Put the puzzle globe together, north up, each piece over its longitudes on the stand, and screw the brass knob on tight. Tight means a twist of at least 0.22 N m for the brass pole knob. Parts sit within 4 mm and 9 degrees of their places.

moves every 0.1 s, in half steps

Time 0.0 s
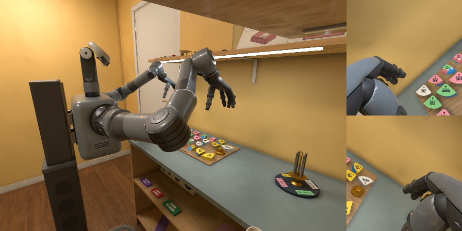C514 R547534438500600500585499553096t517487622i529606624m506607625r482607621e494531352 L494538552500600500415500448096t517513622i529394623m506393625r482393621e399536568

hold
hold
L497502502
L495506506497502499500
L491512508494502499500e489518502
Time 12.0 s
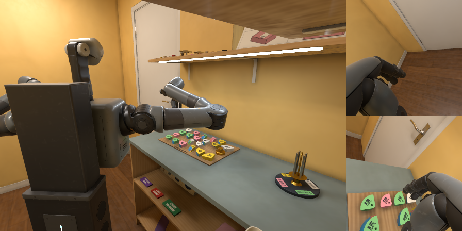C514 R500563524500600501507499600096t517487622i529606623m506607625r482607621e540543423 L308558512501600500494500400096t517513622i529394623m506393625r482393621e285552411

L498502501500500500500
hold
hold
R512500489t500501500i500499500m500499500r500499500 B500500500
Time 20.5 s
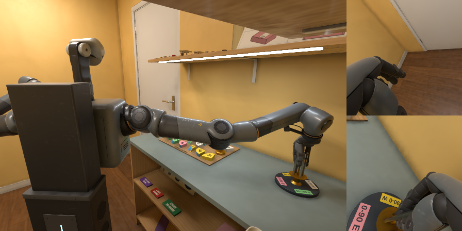C514 R630593414492598484545518587000t517540622i524550624m506558623r487557622e537551395 L308558512501600500494500400096t517513622i529394623m506393625r482393621e285553411

hold
R495480503t504527487i499482491m500495498r501492497
hold
Ri499483492m500494498r501493497
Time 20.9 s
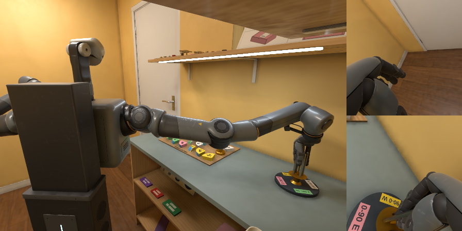C514 R630592415492598484545518587000t517541622i524550624m506557623r487557622e537551396 L308558512501600500494500400096t517513622i529394623m506393625r482393621e285553411

hold
R491480504
R483478507500504500500t504528486i498481491
R470476509500510500500
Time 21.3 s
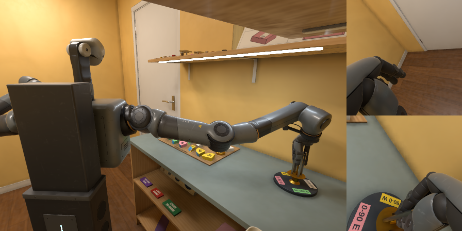C514 R628591416491598485547518586000t517541622i524551625m506556623r486558622e537553393 L308558512501600500494500400096t517513622i529394623m506393625r482393621e285553411

R459472511502514499500
R447472515502518499500
R439474518500520500500
R436464520500522500500
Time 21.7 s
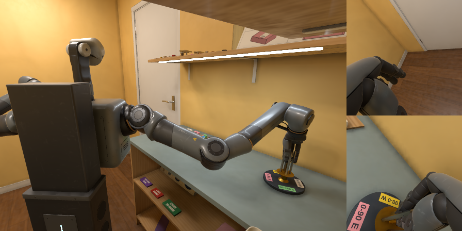C514 R617589418489598486559518579000t517542622i524551625m506556623r486558622e530564382 L308558512501600500494500400096t517513622i529394623m506393625r482393621e285553411

R434468521500524500500m500494498
R434480521500524500500e463534467
R434484521500522500500e464532472
R434484521500522500500e463530474
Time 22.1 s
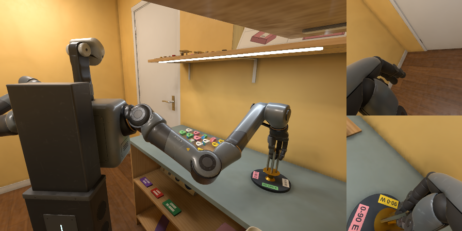C514 R604588422488599488572517567000t517542622i524551625m506556624r486558622e522572375 L308558512501600500494500400096t517513622i529394623m506393625r482393621e285553411

R434484521501524502500e468524478
R434484521501524502500
R436486520500524500500
R439488518500522500500
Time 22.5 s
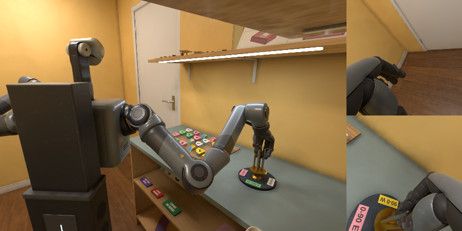C514 R591588427486599490583517552000t516542622i524551625m506556624r486559622e514578371 L308558512501600500494500400096t517513622i529394623m506393625r482393621e285553411

R447488515501518502500
R459492511501514502500
R471498508501510502500
R480504506
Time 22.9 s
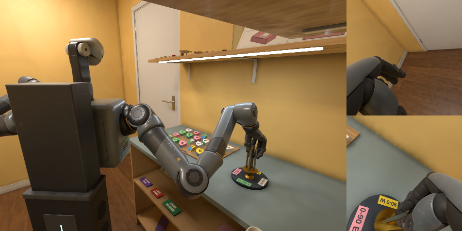C514 R584588428486599492588516544000t516542622i524551625m506556624r486559623e510581369 L308558512501600500494500400096t517513622i529394623m506393625r482393621e285553411

R489510505499502503500
R491514504
R492518503501500504500
R493522505 L498500501
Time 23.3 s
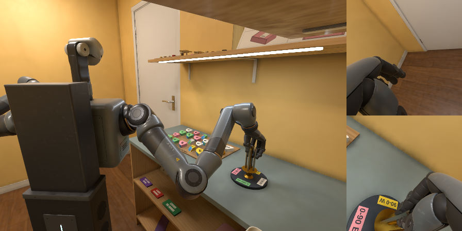C514 R584589428487599493589515544000t516542622i524550625m506556624r486559622e510581369 L307558512501600500494500400096t517513622i529394623m506393625r482393621e285553411

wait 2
R495522503
R496522501
hold
R504490502500500500500
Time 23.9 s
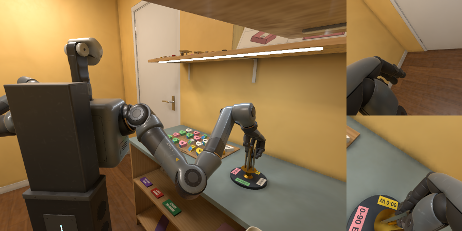C514 R583589429487599493589515544000t516542622i524550625m506555623r486559622e510582369 L307558512501600500494500400096t517513622i529394623m506393625r482393621e285553411

hold
hold
L498500501
R499494496
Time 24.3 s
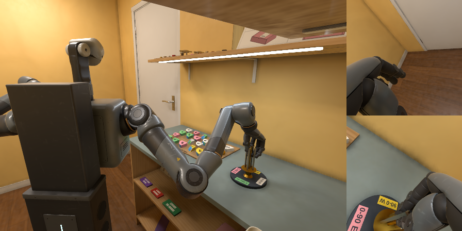C514 R584588430487599492589515543000t517542622i524550625m506555624r487558622e510582370 L307558512501600500494500400096t517513622i529394623m506393625r482393621e285553411

R499486498500500500500 B500500500
hold
Rt503526486i499482491
R497488499t503527486i498481491m500494497r501493497
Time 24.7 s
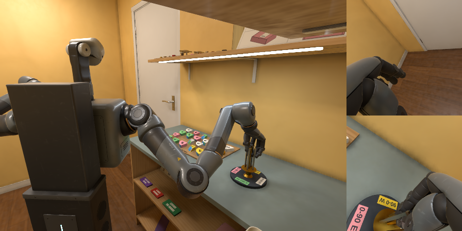C514 R584588430487599492589515543000t517542622i524550625m506555624r486558622e511581370 L308558512501600500494500400096t517513622i529394623m506393625r482393621e285552411

hold
R497484499500500500500i499482491
Rt502526485
Rt503526485
